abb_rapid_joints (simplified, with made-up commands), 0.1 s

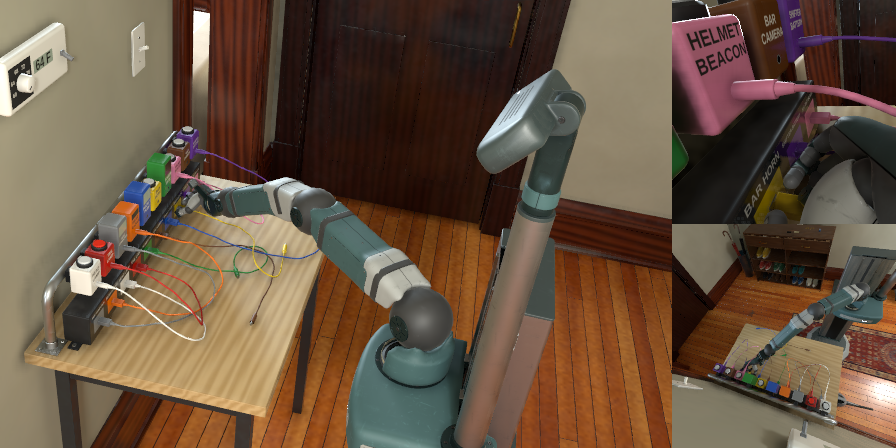R joints 41 78 44 -1 66, 734 -531 34, 78 6 -63, 4 -100 -3, 12, tips 17 28 107, 17 67 107, 6 42 75. Torso joints 614. Base. Camera 63 1161 1216, 12 -83 -55, -97 -22 11
MoveAbsJ [40.7,78.1,44.5,-1.3,65.8], v10, fine, tool0;
g_MoveTo 11.8;
Set_thumb [17.1,27.9,106.5];
Set_index [17.4,67.0,107.4];
Set_middle [6.4,42.4,75.3];
Set_torso [614.0];
Set_base [0.0,0.0,0.0];

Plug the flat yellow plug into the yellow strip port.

MoveAbsJ [40.5,79.1,43.5,-1.0,66.1], v40, fine, tool0;
g_MoveTo 12.6;
Set_thumb [16.4,27.5,106.3];
Set_index [17.3,66.1,107.2];
Set_middle [5.6,44.8,80.5];
Set_base [-0.1,0.0,-0.1];
